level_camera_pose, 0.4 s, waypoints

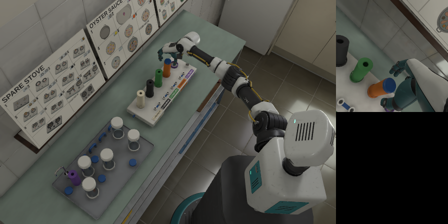R 99 1320 1113, 1 100 0, -92 0 39, 64, tips 15 7 125, 24 86 125, 7 87 125, -10 42 60, -22 40 54. Base. Camera 1485, 6 86 51, 100 -8 0
R525830528501600500408500539064t500500500i500500500m500500500r500500500l500500500 B500500500

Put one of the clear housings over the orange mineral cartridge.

R524828528500600501408500539067t500498500i500501500m500501500r500498505l500499504
